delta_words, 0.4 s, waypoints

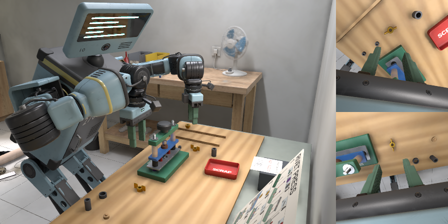R -100 387 821, 0 100 0, -45 0 -89, 44. L 102 424 1103, 1 100 -1, 23 -1 -97, 44. Base. Camera 1390, 0 33 94, 100 1 0

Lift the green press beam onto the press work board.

R up 5 tipaway 0 L left 59 up 42 near 49 ccw 30
